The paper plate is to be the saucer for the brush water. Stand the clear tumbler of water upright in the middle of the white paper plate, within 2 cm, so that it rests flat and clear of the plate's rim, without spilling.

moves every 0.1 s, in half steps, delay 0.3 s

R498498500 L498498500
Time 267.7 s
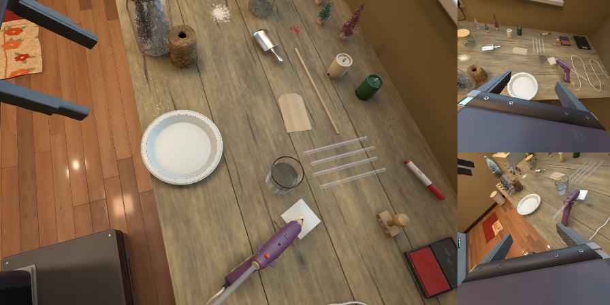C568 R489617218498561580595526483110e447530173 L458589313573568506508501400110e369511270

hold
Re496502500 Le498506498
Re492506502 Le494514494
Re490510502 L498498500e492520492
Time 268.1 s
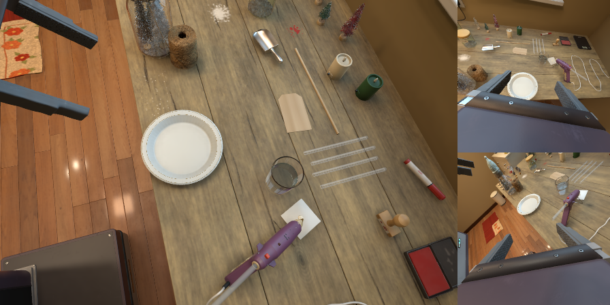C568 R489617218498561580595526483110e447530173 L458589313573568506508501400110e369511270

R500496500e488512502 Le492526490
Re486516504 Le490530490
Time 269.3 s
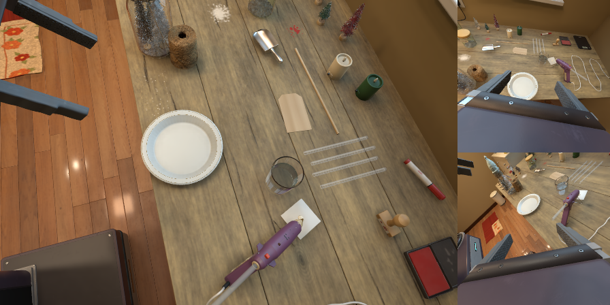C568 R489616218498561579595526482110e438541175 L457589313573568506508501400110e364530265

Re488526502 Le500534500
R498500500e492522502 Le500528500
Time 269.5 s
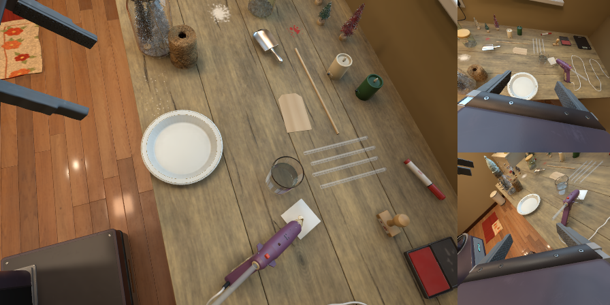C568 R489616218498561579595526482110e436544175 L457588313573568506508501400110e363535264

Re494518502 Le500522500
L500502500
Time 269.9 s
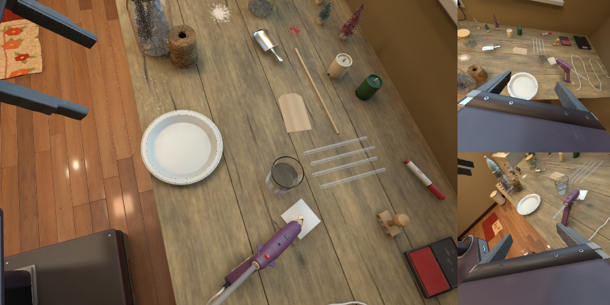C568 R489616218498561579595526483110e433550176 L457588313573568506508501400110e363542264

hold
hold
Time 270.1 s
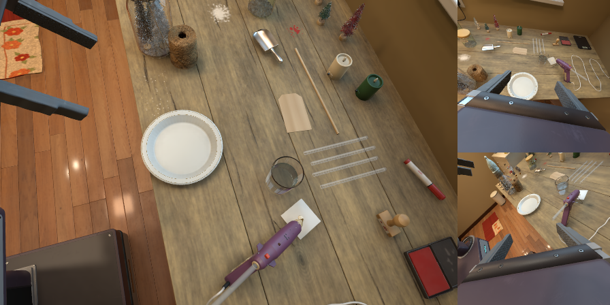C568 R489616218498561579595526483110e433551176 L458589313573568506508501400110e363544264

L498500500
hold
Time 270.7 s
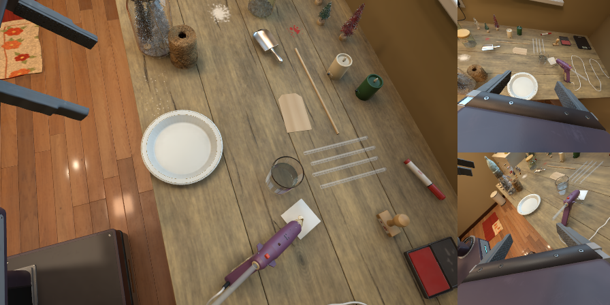C568 R489616218498561580595526483110e432552176 L458589313573568506508501400110e363545264

R500500502 L586528494500504500500
L596542490500504498500
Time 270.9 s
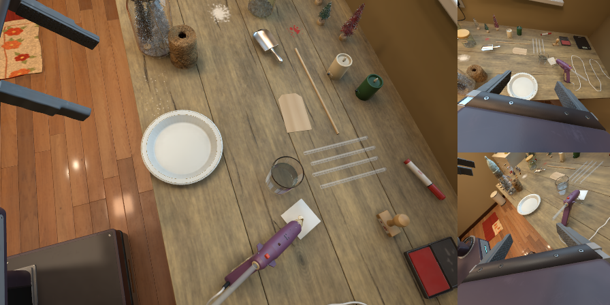C568 R489616218498561580595526483110e432552176 L459589313573568506508501400110e363544265

L598552488498504498500
L594556488500504498500
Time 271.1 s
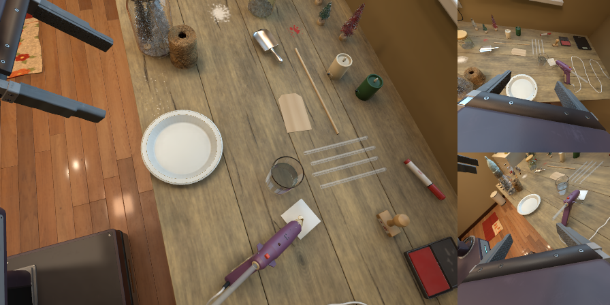C568 R489616218498561580595526483110e432552176 L465590313573568506507501400110e367544268

L592560488500504498500
L590564486500504498500
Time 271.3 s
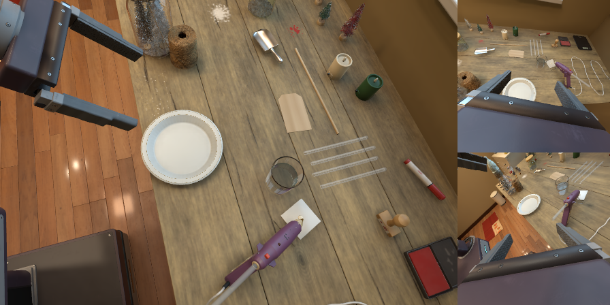C568 R489616218498561580595526483110e432552176 L476595312573569504505501400110e373543274

L588568486500506498500
L584570486
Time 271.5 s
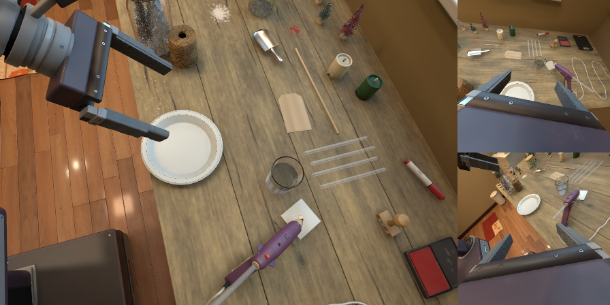C568 R489617218498561580595526483110e432552176 L486601311572569503504501400110e381544278

L582572486498504496500
L582572484498504496500
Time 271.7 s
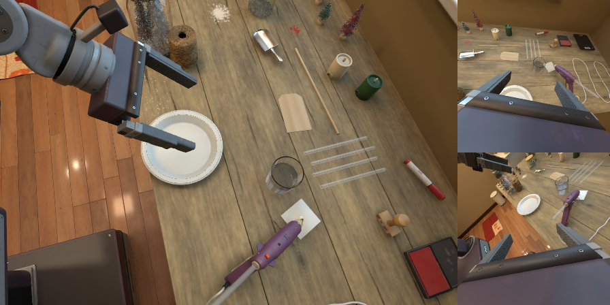C568 R489616218498561580595526482110e432552176 L496608310572569502502501400110e390546282

L580574486500504498500
L578576486500504498500
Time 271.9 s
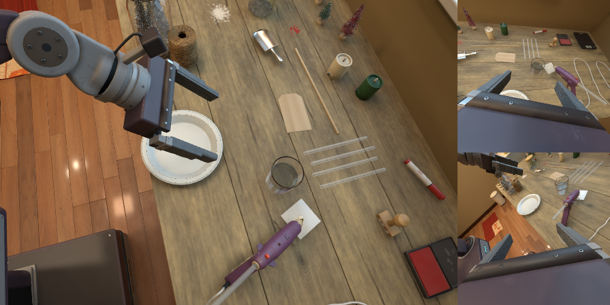C568 R489617218498561580595526482110e432552176 L505616308572569501500501400110e399550284

L576576488500504498500
L568570489
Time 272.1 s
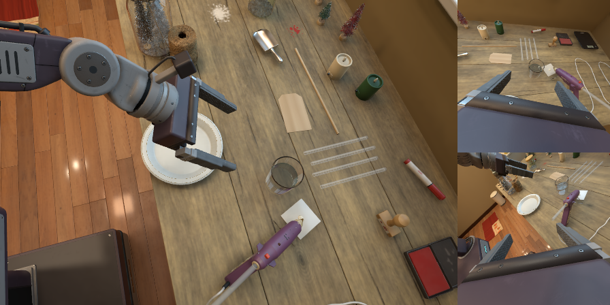C568 R489617218498561580595526482110e432552176 L514624307573569499499500400110e408555287

L558560493
L542542495
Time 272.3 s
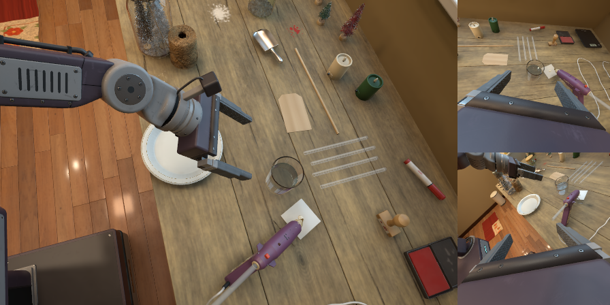C568 R489617218498561580595526482110e432552176 L522633305572569498497500400110e417561288

L524526497
L510512500
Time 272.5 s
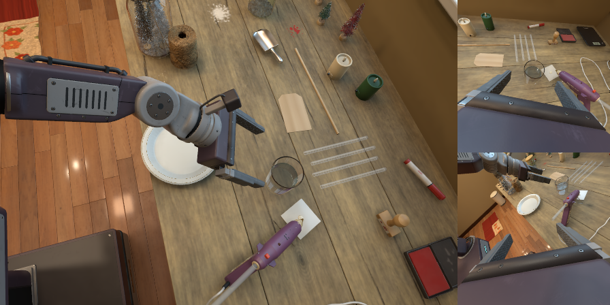C568 R489617218498561580595526482110e432552176 L530641304572569497496500400110e424569289

hold
hold
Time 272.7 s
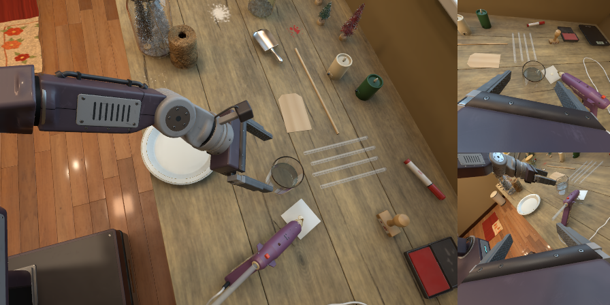C568 R489617218498561580595526483110e432552176 L535646303572569497496500400110e429574289

R498500500
hold
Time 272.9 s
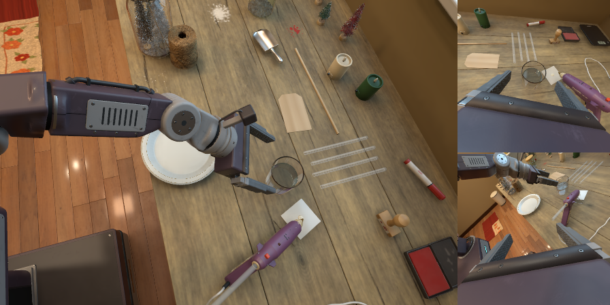C568 R489617218498561580595526483110e432552176 L536648303573569497496500400110e430576289

hold
L496496500
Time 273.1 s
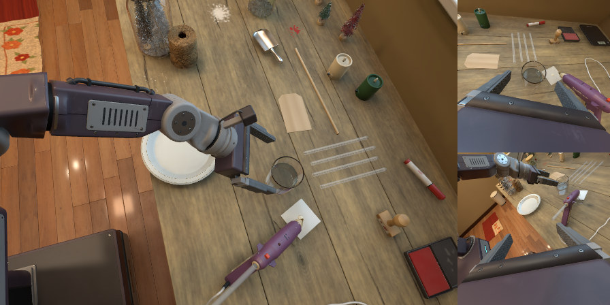C568 R489617218498561580595526483110e432552176 L537648303573569497496500400110e430576289

hold
hold
hold
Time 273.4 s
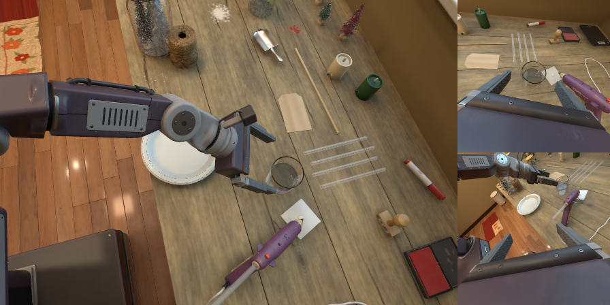C568 R489617218498561580595526483110e432552176 L537648303573568497496500400110e430576289

L504508498
L514522498
L528540495500500498500
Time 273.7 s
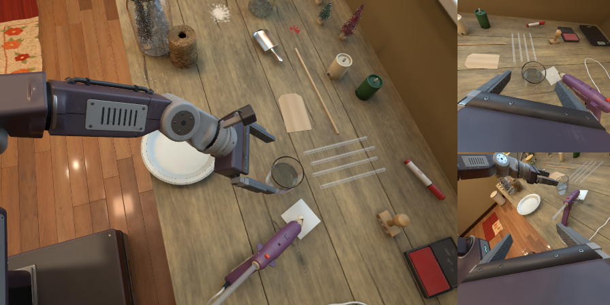C568 R489617218498561580595526483110e432552176 L536648303573568497496500400110e430576289

L538554495
L542558497
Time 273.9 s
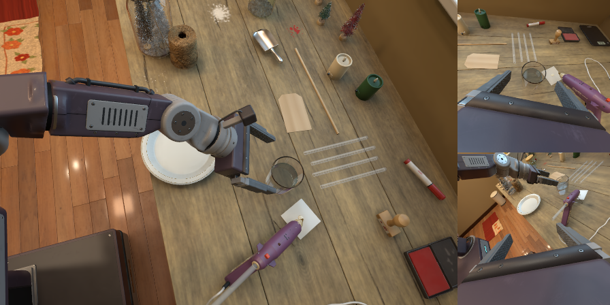C568 R489617218498561580595526483110e432552176 L536648303573568497496500400110e430577289

L540556499
L534546499
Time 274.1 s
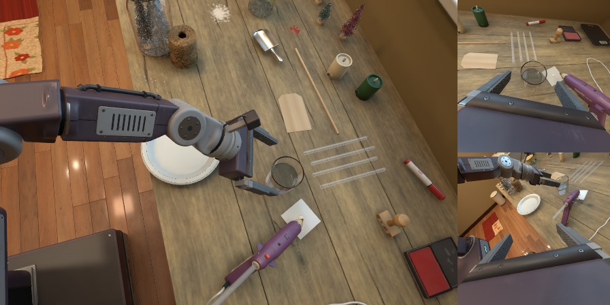C568 R489617218498561580595526483110e432552176 L540653303573568497496500400110e433581290

L528536499
L518524498
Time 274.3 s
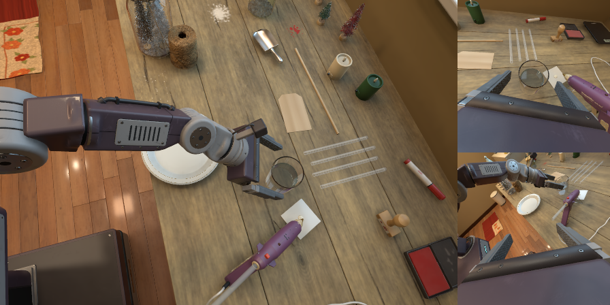C568 R489617218498561580595526483110e432552176 L543658303573568497496500400110e437589290

L510514500
L504504500
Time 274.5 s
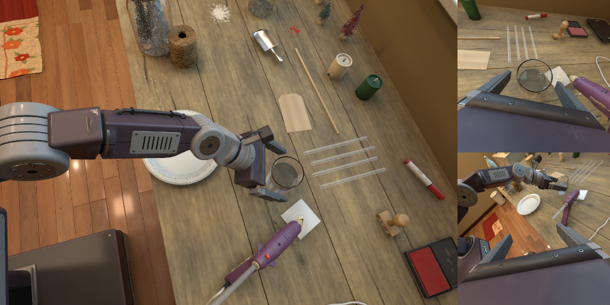C568 R489617218498561580595526483110e432552176 L548665302573568497496500400110e440598290

hold
hold
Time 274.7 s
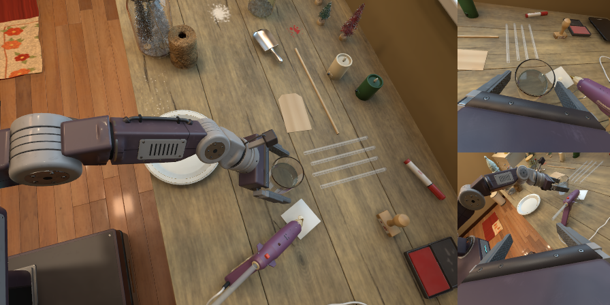C568 R489617218498561580595526483110e432552176 L550668302573568497496500400110e441604290

L498498500500500500460
L498498500500500500460
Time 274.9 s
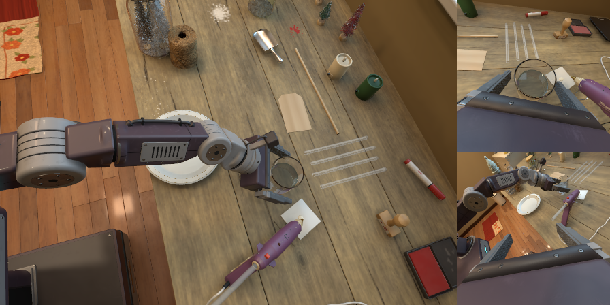C568 R489617218498561580595526483110e432552176 L551669302573568497496500400110e441606290

L496498500500500500460
L496498500500500500460
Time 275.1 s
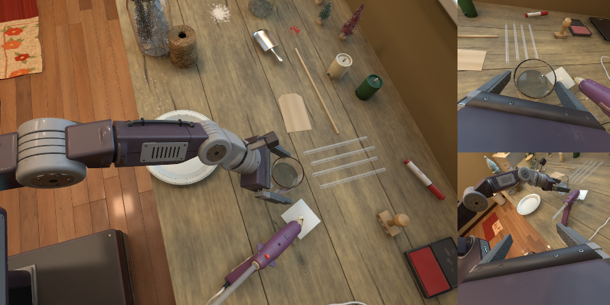C568 R489617218498561580595526483110e432552176 L551669302573568497496500400110e441606290

L496498500500500500460
L496498500500500500490
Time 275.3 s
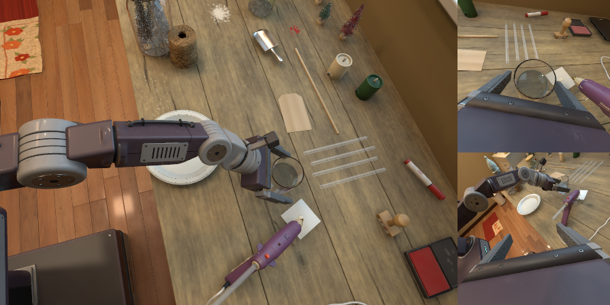C568 R489617218498561580595526483110e432552176 L551669302573568497496500400092e441606290

L498498500502500500490
L498498500502500500490
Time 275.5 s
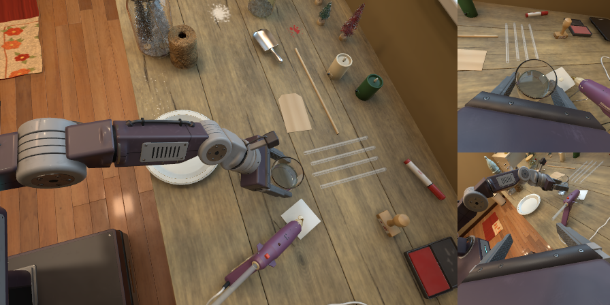C568 R489617218498561580595526483110e432552176 L551669302573568497496500400078e441606290

hold
hold
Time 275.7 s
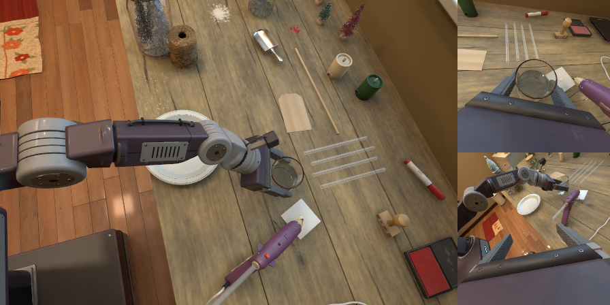C568 R489617218498561580595526483110e432552176 L551669302573568497496500400078e441606290

hold
hold
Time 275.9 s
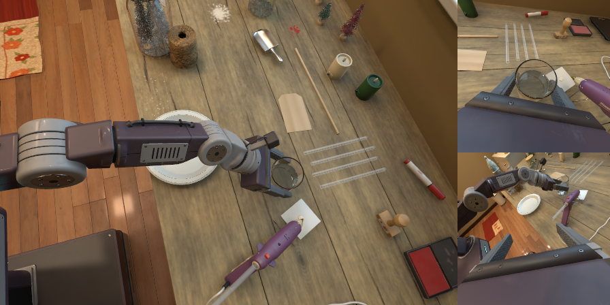C568 R489617218498561580595526483110e432552176 L551669302573568497496500400078e441606290

L496488500
L496476500500500498500
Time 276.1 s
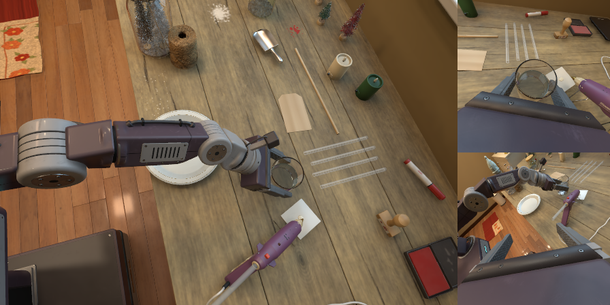C568 R489617218498561580595526483110e432552176 L551669302573568497496500400078e441606290

L494454502
L488444502
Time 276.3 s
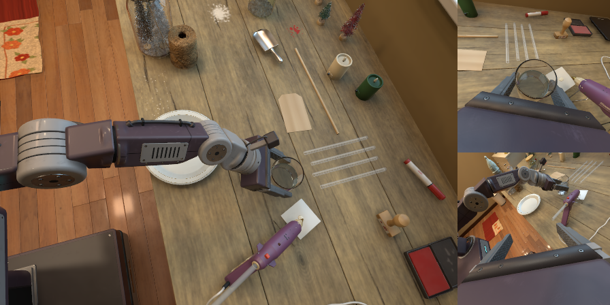C568 R489617218498561580595526483110e432552176 L551669302573568497496500400078e441606290

L484448504
L484464504
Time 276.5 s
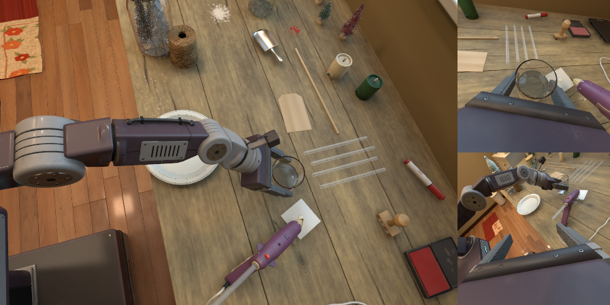C568 R489617218498561580595526483110e432552176 L551666302573568497496500400078e441604290

L490482502
hold
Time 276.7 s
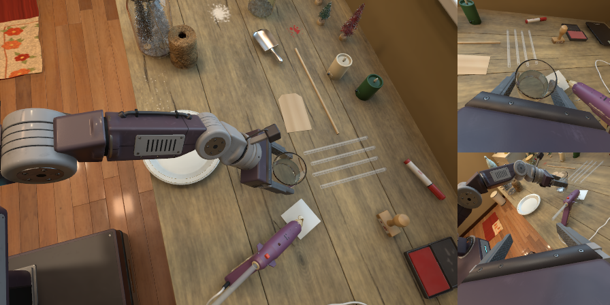C568 R489617218498561580595526483110e432552176 L550660303573568497496500400078e440599290

hold
hold
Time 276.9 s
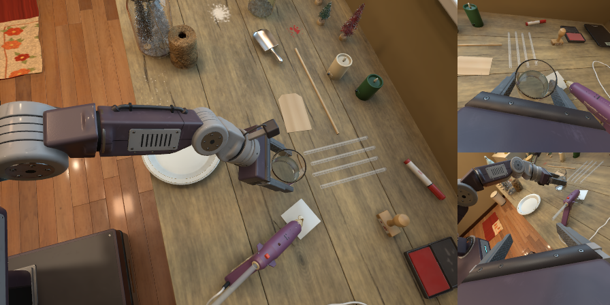C568 R489617218498561580595526483110e432552176 L549658303573568497496500400078e439595290

L488494504
L476492507
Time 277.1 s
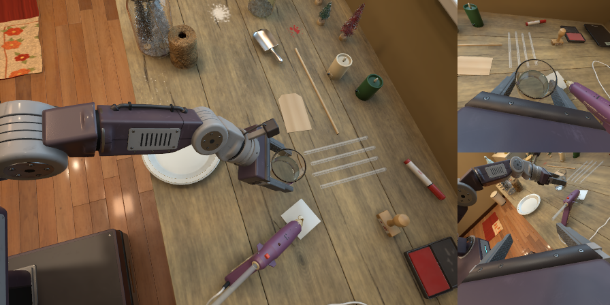C568 R489617218498561580595526483110e432552176 L549658303573568497496500400078e439595290

L460490513500502500500
L442490519
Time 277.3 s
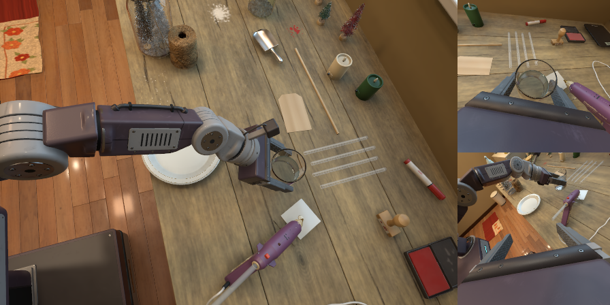C568 R489617218498561580595526483110e432552176 L549658303573568497496500400078e439595290

L423490526
L409490532
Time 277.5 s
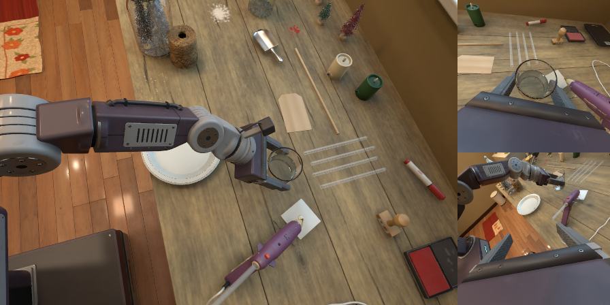C568 R489617218498561580595526483110e432552176 L546657304574568497496500400078e438592290

L401492532
L399496532
